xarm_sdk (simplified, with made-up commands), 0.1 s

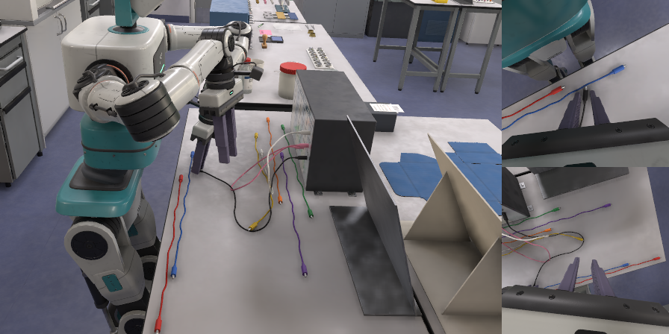R 330 -240 1072, 13 -6 -99, -42 -91 0, 30. L 242 46 876, -20 7 -98, 32 95 0, 23. Base. Camera 323 -1235 1593, 6 87 -48, 100 -3 5
right.set_servo_cartesian([330.4, -239.9, 1072.3, 180.0, -7.9, -24.8])
right.set_gripper_position(197)
left.set_servo_cartesian([242.3, 45.6, 876.3, 179.9, -12.1, 161.2])
left.set_gripper_position(155)
base.move(0.0, 0.0, 0.0)

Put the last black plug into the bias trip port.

right.set_servo_cartesian([330.3, -240.0, 1072.0, 180.0, -7.9, -24.8])
left.set_servo_cartesian([241.8, 46.0, 874.2, 179.9, -11.9, 161.2])
